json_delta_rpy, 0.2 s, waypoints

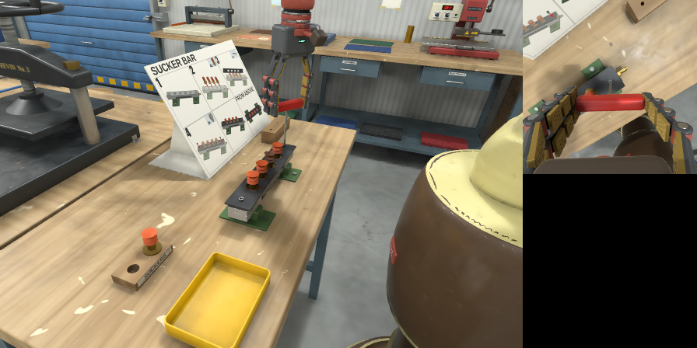R 478 -196 179, 2 1 -100, -66 -75 -2, 89. Camera 368 554 445, 19 -83 -53, -97 -24 2

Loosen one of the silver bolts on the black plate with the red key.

{"arm": {"position": {"x": -1.0, "y": -1.1, "z": -0.6}, "rotation": {"roll": -0.2, "pitch": 0.5, "yaw": 32.0}, "grip": 0.58}}
